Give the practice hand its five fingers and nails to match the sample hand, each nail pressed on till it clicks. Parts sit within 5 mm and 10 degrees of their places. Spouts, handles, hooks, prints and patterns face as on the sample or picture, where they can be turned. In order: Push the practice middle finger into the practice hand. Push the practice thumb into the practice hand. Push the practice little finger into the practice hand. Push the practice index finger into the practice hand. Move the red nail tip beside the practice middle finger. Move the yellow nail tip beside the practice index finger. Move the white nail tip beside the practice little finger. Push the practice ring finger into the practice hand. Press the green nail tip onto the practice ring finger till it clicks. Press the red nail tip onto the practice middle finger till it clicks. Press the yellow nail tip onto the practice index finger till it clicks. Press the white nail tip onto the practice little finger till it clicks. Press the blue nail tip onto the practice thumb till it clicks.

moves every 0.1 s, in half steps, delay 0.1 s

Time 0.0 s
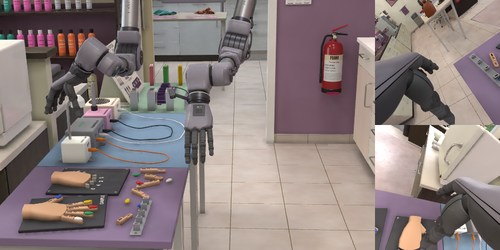C518 R399622681496600491410500545096t515488623i526605624m505606625r484606622l460602603e446593750 L500639627500600500508500600096t515512623i526395624m505394625r484394622l460398603e537583725

hold
B500502498
B500508494
B501516489
B501523484
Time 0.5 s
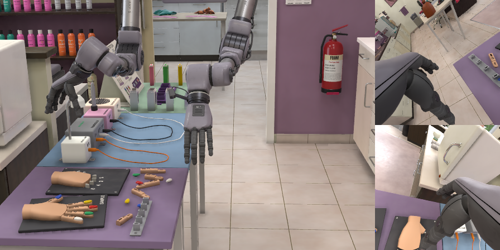C518 R400622682495600491411500546096t515488623i526605624m505606625r484606622l460602603e448593751 L500639627500600500510500599096t515512623i526395624m505394625r484394622l460398603e540583724

B502531478
B502538473
B503544468
B503550464
